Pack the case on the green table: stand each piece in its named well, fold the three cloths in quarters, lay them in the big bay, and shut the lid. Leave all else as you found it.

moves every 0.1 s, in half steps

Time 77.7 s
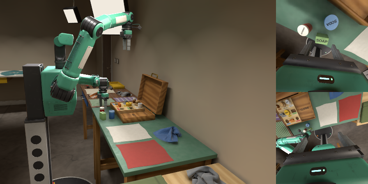C514 R480518619500600499529499404110e437486539 L431639661500600500563500422069e399600746

L498516498
hold
hold
hold
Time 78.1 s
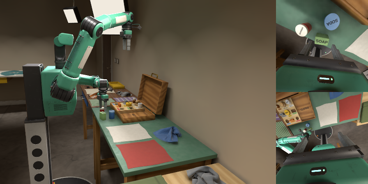C514 R480518620500600499529499404110e437486539 L431642660500600500563500422069e398602745

L498504498
L498514498
L498528500
L498538500
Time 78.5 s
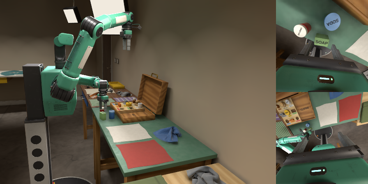C514 R480518619500600500529500404110e437486539 L431646660500600500563500422069e397603745

L498542500
L498542500
L498530500
L498520500
